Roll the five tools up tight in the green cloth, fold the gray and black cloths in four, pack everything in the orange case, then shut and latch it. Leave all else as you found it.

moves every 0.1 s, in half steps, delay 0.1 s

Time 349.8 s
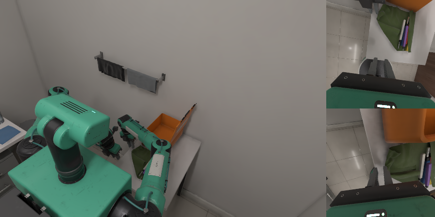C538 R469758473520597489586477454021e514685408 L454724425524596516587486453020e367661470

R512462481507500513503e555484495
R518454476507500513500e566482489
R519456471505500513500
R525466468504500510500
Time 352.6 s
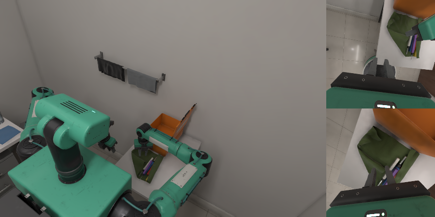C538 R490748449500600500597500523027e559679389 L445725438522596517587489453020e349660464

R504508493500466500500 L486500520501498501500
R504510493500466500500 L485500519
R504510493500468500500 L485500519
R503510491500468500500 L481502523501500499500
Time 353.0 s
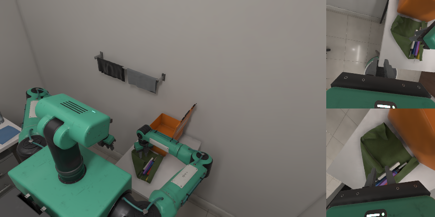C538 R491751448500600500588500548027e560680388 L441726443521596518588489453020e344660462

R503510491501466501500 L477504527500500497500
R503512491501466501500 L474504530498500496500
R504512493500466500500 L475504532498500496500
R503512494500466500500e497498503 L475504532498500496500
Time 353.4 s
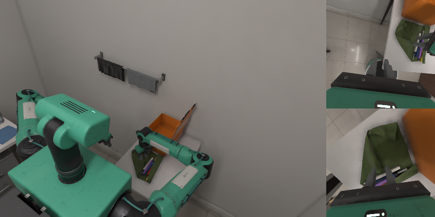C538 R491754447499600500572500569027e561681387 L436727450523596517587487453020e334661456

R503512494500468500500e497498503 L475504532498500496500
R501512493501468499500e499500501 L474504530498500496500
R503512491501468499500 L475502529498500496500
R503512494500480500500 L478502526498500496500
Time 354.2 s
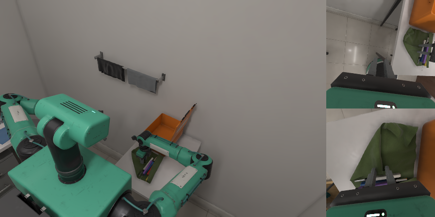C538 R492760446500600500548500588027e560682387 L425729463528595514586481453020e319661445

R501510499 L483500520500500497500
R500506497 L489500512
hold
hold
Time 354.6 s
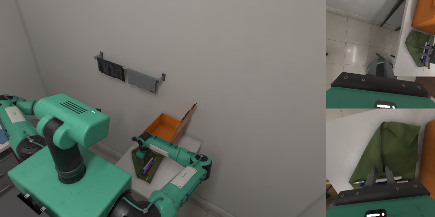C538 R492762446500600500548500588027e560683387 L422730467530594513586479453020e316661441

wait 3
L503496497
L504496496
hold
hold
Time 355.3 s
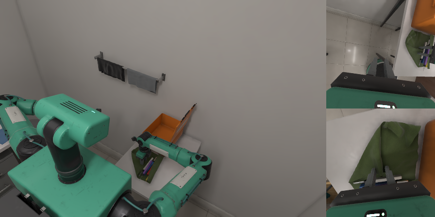C538 R492762446500600500548500588027e560683387 L422730467530595514586480454020e316661442

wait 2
R501500499
R501502499
R500504497
hold
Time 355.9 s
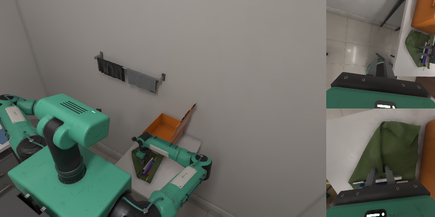C538 R492762446500600500548500588027e560683387 L422730466530595514586480454020e316661442

R500502497
R500502497
hold
hold
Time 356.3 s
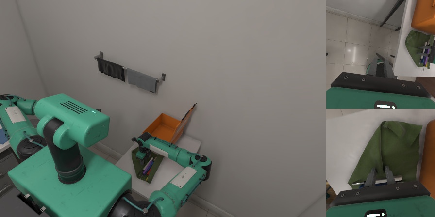C538 R492763446500600500548500588027e560684387 L422730466530594514586480454020e316661442

hold
R501502499
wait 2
R501502499500500500497
hold
R503502500500500500496
hold
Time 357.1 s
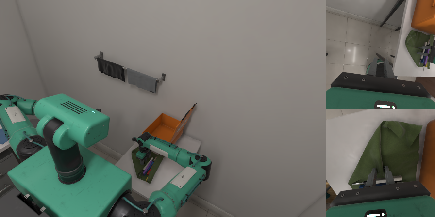C538 R492763446500600500548500588024e560684387 L422730466530594514586480454020e316661442

R503502500500500500496 L501498499
R503502503
R503502503503500500497
hold
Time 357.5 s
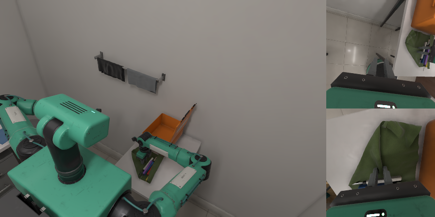C538 R492763447500600499547501588016e559684387 L422730467530594514586480454020e316661442

R503502500500500500496
hold
R503504503500502500497
R504502504
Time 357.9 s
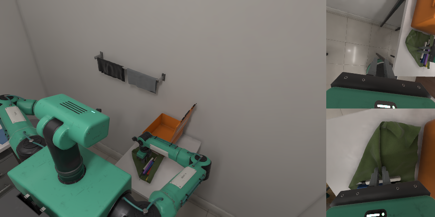C538 R492763447500600500547500588010e559684387 L422730467530594514586480453020e316661442

R504502504500500500497
hold
hold
hold
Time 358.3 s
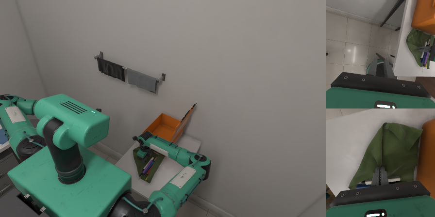C538 R493763448500600500548501588002e559684388 L422730467530595514586480454020e316661442

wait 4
R497486497500504500500
R494474494503510500500
R493468493503512500500
R491468492500512500500
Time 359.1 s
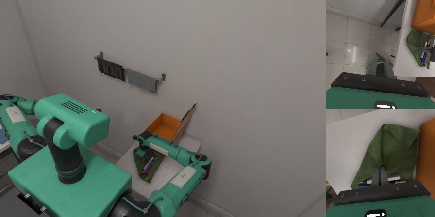C538 R492761448500600500551500586002e560683388 L422730467530595514586480454020e316661442

R489472492500518500500
R484478490500524500500
R486482489500528500500
R484482488500528500500
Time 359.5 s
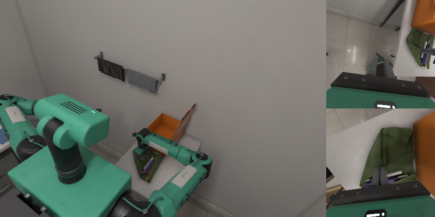C538 R490755447500600501562500578002e560681388 L422730467530594514586480454020e316661442

R484482488500528500500
R484482488500528500500e494494506
R483482489500528503500e494494506
R483482489500528503500
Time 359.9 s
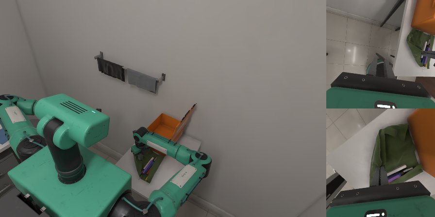C538 R486751444500600500578499563002e559680389 L422730467530595514586480454020e316661442

R481490488500530500500
R480498486500532500500
R479502488500534500500
R479502488500534500500
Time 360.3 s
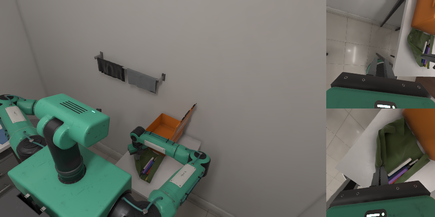C538 R482749442500600500590500543002e557681390 L422730467530595514586480454020e316661442

R479500488500534500500
R479500488500534500500
R479500488501534501500
R479502488501532501500
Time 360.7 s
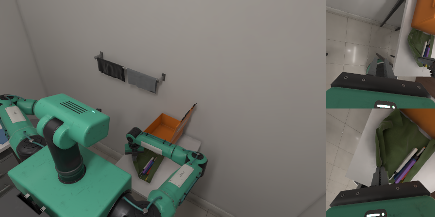C538 R477750440500600500598500518002e555684391 L422730467530595514586480454020e316661442

R480506489500530497500e482508510
R481512491498526496500e479504513
R483514492497524494500e476508513
R484514490498524493500
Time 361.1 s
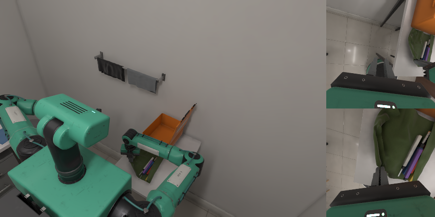C538 R472751438502600500600498495002e551686393 L422730467530595514586480454020e316661442

R484514490498524493500
R484514490498526493500
R483514489498526493500
R483514492500524494500
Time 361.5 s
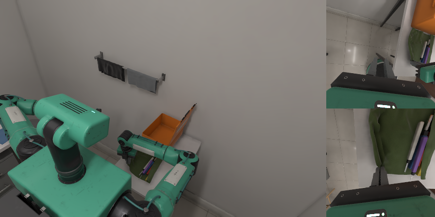C538 R468755437507600497597493476002e546689395 L422730467530595514586480454020e316661442

R486516495498522493500
R490518496498518493500
R491520497498518493500
R493518496497516492514
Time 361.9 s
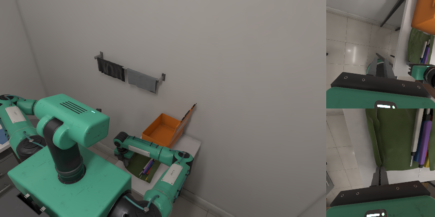C538 R465759436512599494591487460002e540692397 L422730467530595514586480454020e317661442

R496510496500510494500
hold
R503498497500500500500
R501498499
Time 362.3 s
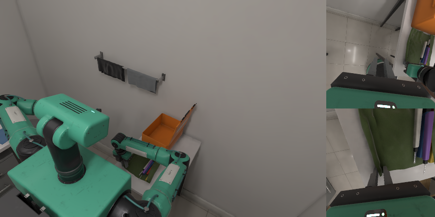C538 R464762436515599493587483453016e537694398 L422730467530594514586480454020e317661442

R499500499
hold
R497500500500500500503
R496498502
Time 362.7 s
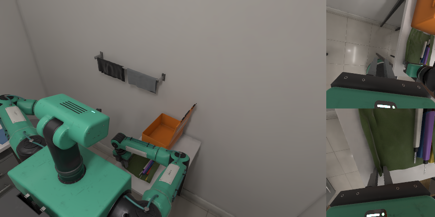C538 R464762436515599492587483453016e537694398 L422730467530595514586480453020e317661442

R489498503501500501500
R479498505503500506500
R475498509503500506500
R476498510504500504500
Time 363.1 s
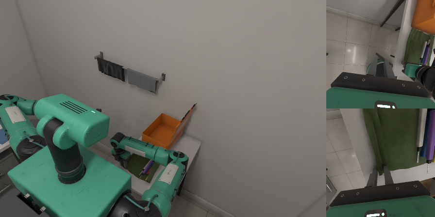C538 R461762437513599493587485453019e535694398 L422730467530595514586480454020e317661442

R476498510504500504500
R475498509503500506500
R475498509503500506500e482498507
R478498509503500506500
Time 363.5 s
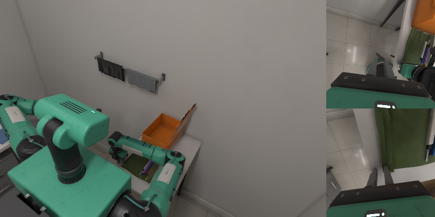C538 R455762440510599495587489453019e531695399 L422730467530595514586480454020e317661442

R486498503
R496498499
hold
hold
hold
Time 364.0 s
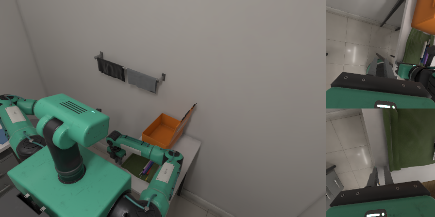C538 R452762441508600496588491453019e529695400 L422730467530595514586480454020e317661442

R508472497503500506503
R517446497506500508507
R523436497506500508500
R524440495504500510500
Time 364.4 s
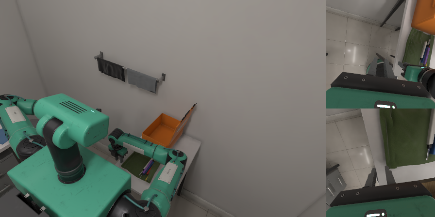C538 R454754441504600499588496453026e534693399 L422730467530594514586480454020e317661442

R542460491
R565478487500500503503e559482476
R575486486
R575488483
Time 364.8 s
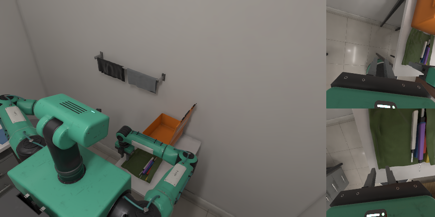C538 R465747440499600501588501453029e545689395 L422730467530594514586480454020e317661442

R575488483
R575488483501500499503
R575488483
R575488483
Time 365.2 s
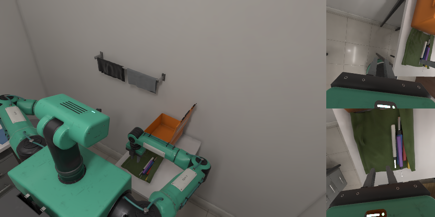C538 R482744436500600501588501453032e559687387 L422730467530594514586480453020e316661442

R575488483e551480458
R570488484
R544492489
R513496495499500499503
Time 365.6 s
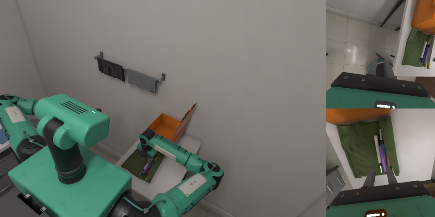C538 R497742433500600501588501452032e570683377 L422730467530594514586480453020e316661442

hold
hold
hold
L501498496500500500500
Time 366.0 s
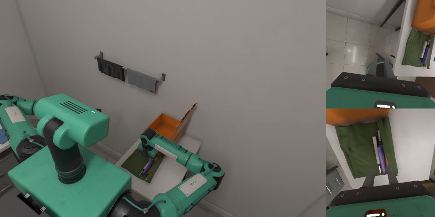C538 R497742433500600500588500453035e571683377 L422730467530594514586480454020e316661442

hold
hold
R503512497500500500497
R506526497500498500495
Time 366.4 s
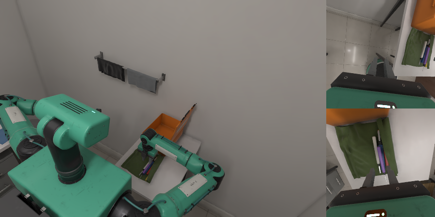C538 R497742433500600500588500453035e571683377 L422730466530594513586479454020e316661442

R506530497
R506530497
R506530497
R504526498501498501500
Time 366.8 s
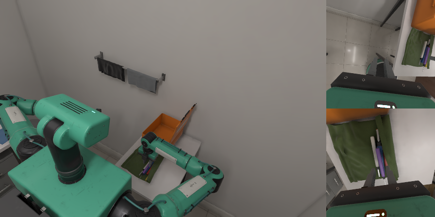C538 R499749433500600500588500453030e571686375 L422730466530595513586479454020e316661442

R503514497
R501504496500500500497
hold
hold
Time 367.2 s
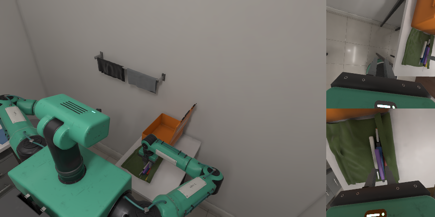C538 R499752433500600500589500454027e571688374 L422730466530594513586479454020e316661442

hold
R501498499
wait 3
R500508497
R500518497500498500500
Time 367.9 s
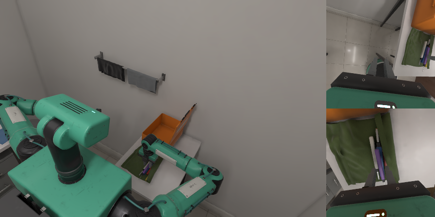C538 R499753433500600500589500454027e571688375 L422730466530594513586479454020e316661442

R500524497500496500500
R500520497
R500512497
hold
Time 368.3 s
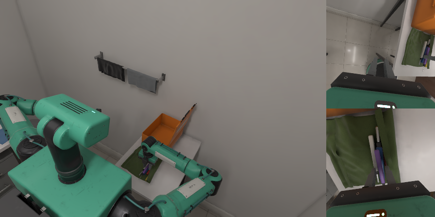C538 R499757433500600500590500456027e570691374 L422730467530595513586479454020e316661442

hold
hold
R501498499500500500495
hold
hold
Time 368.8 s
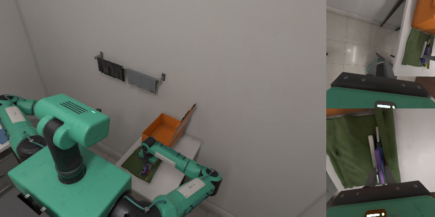C538 R499758433500600500590500455022e570691374 L422730466530594513586479454020e316661442

R500498497500500500495
hold
R500498497500500500495
hold
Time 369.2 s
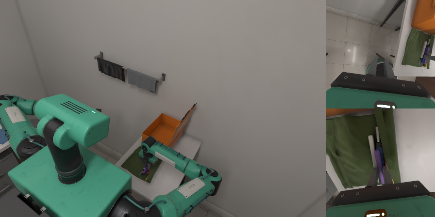C538 R499758433500600500590500455013e570691374 L422730466530594513586479454020e316661442

R500498497501500501497
hold
R501500499500500500497
R501500499500500500497
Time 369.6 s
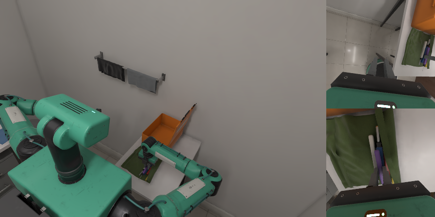C538 R499758433499600500590501456012e570691374 L422730466530594513586479454020e316661442

R500498497500500500497
R501498496500500500497
R501498499500500500497
R501498499500500500497
R501494499500500500497
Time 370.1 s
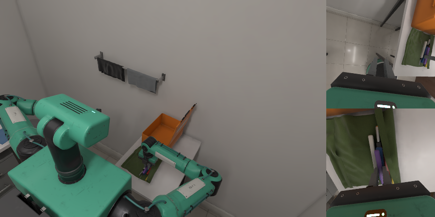C538 R499758433500600500590500455012e570691374 L422730467530595513586479454020e316661442

R501488499500500500497
R503488506500500500497
R505494518500502500497
R505498527500506500497
